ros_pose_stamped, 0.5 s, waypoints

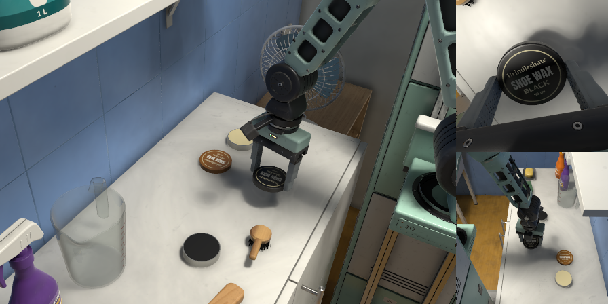R 267 -454 69, 7 -2 -100, -22 -97 0, 75. Camera 1009 -213 725, -71 -33 -61, -46 88 6
pose: {position: {x: 0.2668, y: -0.4544, z: 0.0692}, orientation: {x: 0.993, y: -0.112, z: 0.038, w: 0.005}}
gripper: {position: 0.0746}

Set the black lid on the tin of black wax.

pose: {position: {x: 0.4355, y: -0.4948, z: 0.0699}, orientation: {x: 0.989, y: -0.112, z: 0.092, w: 0.010}}
gripper: {position: 0.0600}
